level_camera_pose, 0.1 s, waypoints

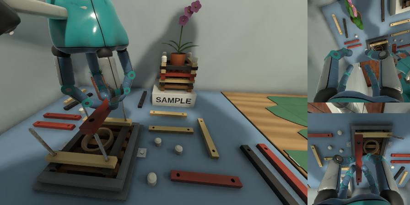R -76 90 150, -1 100 1, -64 -2 77, 20, tips 0 -17 122, 17 0 121, 0 17 122, -17 0 121. L -250 -82 302, 0 100 0, 91 0 42, 43, tips 0 28 123, 28 0 123, 0 -28 123, -28 0 123. Base. Head -25 33. Camera 245, 0 54 84, 100 0 0
R481522287499600501436498577020t500500500i500500500m500500500r500500500 L437479326500600500591500542043t500500500i500500500m500500500r500500500 B500500500 E500500

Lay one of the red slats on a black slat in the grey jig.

R481523287500600501435499576006t500512493i483500491m500481490r519500489 Lt500500499 B500500499
